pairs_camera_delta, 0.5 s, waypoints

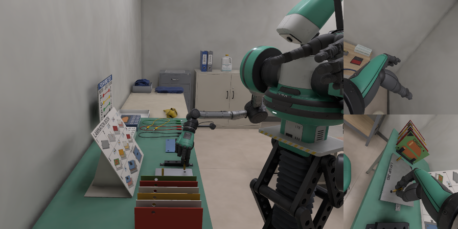R 61 215 1332, -16 96 23, -22 19 -96, 1, tips 15 38 124, 24 51 125, 6 55 125, -10 42 59, -21 40 54. L 206 -87 478, -93 33 -16, -23 -18 96, 96, tips 15 12 123, 21 -106 124, 4 -106 125, -13 -107 122, -28 -104 102. Base. Camera 623, 2 -96 -26

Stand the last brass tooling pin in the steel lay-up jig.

R: position x=+1 y=+13 z=+3 rotation rx=-0.6 ry=+0.0 rz=+0.0 grip=-1 thumb thumb_x=+1 thumb_y=+5 thumb_z=-1 index index_x=-1 index_y=-4 index_z=-1 middle middle_x=+0 middle_y=-4 middle_z=-2 ring ring_x=+0 ring_y=+0 ring_z=+0 little little_x=+0 little_y=+0 little_z=+0 | L: position x=+0 y=+0 z=+0 | base forward=+0 left=+0 turn_left=+0.0
